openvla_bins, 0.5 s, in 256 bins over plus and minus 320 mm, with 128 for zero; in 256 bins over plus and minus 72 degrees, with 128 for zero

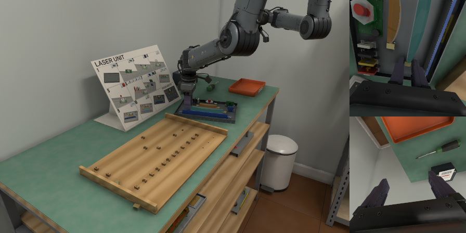R 387 -382 1453, -36 65 67, -65 34 -68, 94. L 63 -48 1175, 1 90 44, -28 42 -86, 21. Base. Camera 499, 0 -90 -44

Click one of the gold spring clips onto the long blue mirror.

128 128 128 128 128 128 255 128 122 125 128 128 128 56 128 128 128
